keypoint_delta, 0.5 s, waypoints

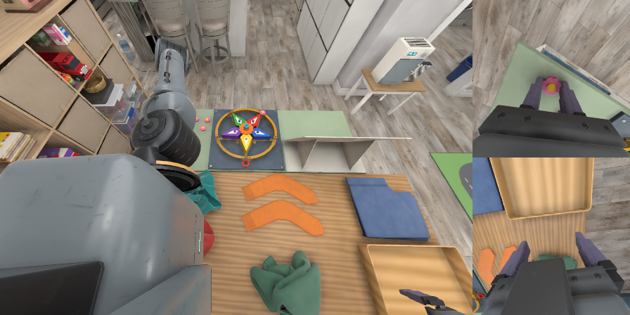R 478 559 -188, 14 99 3, 5 2 -100, 94. L -323 766 723, 0 100 0, 94 0 35, 35. Base. Head 86 63. Camera 781, 0 89 45, 100 0 0

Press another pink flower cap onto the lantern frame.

R500500500 L523461498492501497509501503
